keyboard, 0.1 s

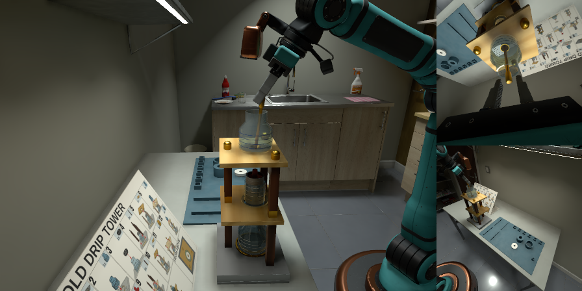R 97 102 631, -52 85 14, -25 0 -97, 30. Camera 562, -1 33 94, 100 2 0

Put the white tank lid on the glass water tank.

> a1 r12 w6
